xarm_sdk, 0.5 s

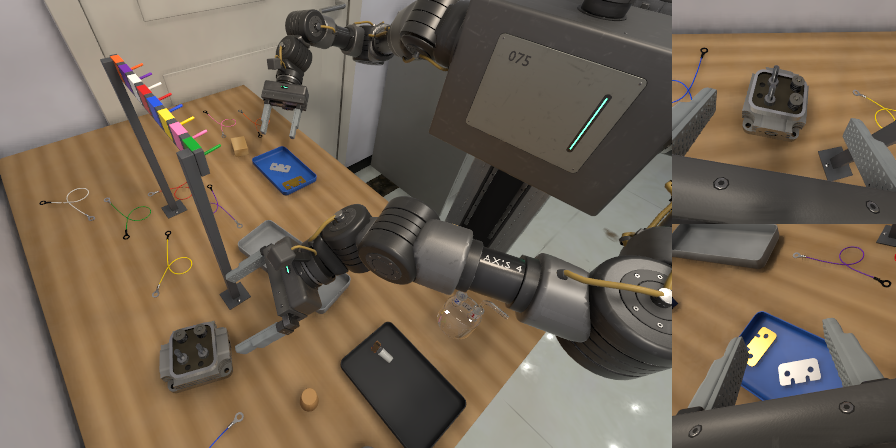R 290 -502 119, 70 43 -58, 53 -85 0, 65. L 662 -161 148, 73 -41 -54, -49 -87 0, 110. Base. Camera 753 79 622, -51 -40 -76, -67 74 6
right.set_servo_cartesian([289.6, -502.1, 119.0, 179.9, -54.8, 31.8])
right.set_gripper_position(503)
left.set_servo_cartesian([662.4, -160.5, 148.2, 180.0, -57.3, -29.5])
left.set_gripper_position(848)
base.move(0.0, 0.0, 0.0)

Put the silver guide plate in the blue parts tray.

right.set_servo_cartesian([289.8, -502.1, 118.8, 180.1, -54.8, 31.6])
left.set_servo_cartesian([660.4, -159.3, 158.1, 180.1, -57.0, -29.5])
base.move(0.2, 0.0, 0.0)
